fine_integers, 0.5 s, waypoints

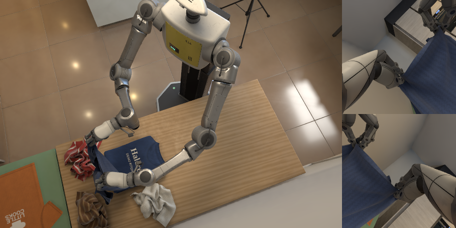R 783 -67 1237, 64 -42 -64, 69 -4 72, 0, tips 17 40 135, 27 52 135, 6 53 136, -11 51 131. L 895 103 1234, 64 -42 -64, -32 61 -72, 0, tips 17 -40 134, 27 -54 136, 6 -56 136, -11 -51 131. Base. Camera 757 414 2459, -26 -20 -94, -61 79 0
78289,-6665,123702,17919,14219,3408,0,1672,3966,13450,2673,5220,13510,639,5273,13557,-1124,5113,13122,89488,10303,123437,-7741,23299,-9019,0,1681,-4019,13441,2679,-5438,13584,614,-5608,13636,-1131,-5114,13141,0,0,0

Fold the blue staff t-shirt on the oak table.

78237,-6830,123671,17922,14222,3408,0,1913,6265,12552,2145,4046,12982,598,4649,13206,-1124,5097,13113,89452,10259,123477,-7734,23295,-9015,0,1930,-6233,12590,2195,-4006,13001,544,-4678,13223,-1131,-5111,13140,-2,12,-6
